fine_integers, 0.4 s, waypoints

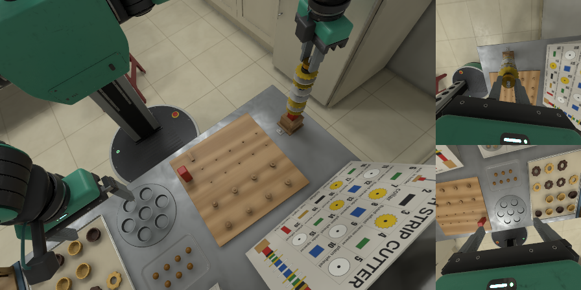R 603 -92 1047, 0 0 -100, 0 -100 0, 110. L 582 455 1047, 0 0 -100, 97 -26 0, 27. Camera 816 95 1457, -42 15 -90, 57 81 -13
60305,-9184,104717,31394,-5,-29,11000,58198,45456,104668,24949,19075,-60,2702

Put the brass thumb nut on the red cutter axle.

60313,-9238,104692,31405,-7,-16,11000,58190,45390,104682,30455,7714,-72,0
